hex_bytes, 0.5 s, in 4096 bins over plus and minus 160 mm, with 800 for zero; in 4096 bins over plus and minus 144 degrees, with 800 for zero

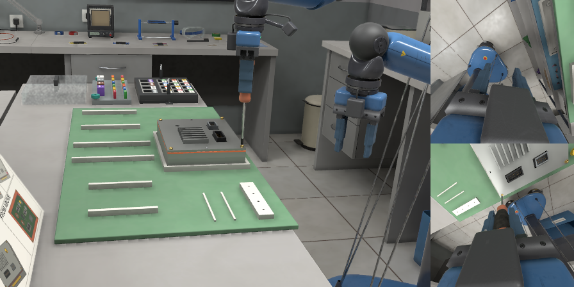R 81 276 1164, 0 100 0, 10 0 100, 30. L 310 374 1056, 0 100 0, -88 0 48, 50. Base. Camera 1342, 2 34 94, 100 -5 0

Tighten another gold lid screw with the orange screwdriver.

7F97F48007FE7FF487FEA800800800800800800772800800800
